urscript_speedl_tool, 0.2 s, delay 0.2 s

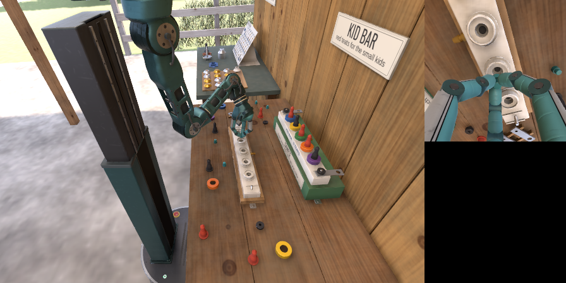R 107 640 823, 0 100 0, -68 0 73, 6, tips 0 -9 152, 11 7 152, -11 6 152. Base. Camera 747, -3 64 77, 100 5 0

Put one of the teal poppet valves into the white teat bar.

speedl(in_tool([0.003, 0.000, 0.015, 0.00, 0.00, 0.00]), a=5)
rq_move(255)
set_thumb([0.000, 0.000, 0.000])
set_index([0.000, 0.000, 0.000])
set_middle([0.000, 0.000, 0.000])
set_base([0.000, 0.000, 0.00])
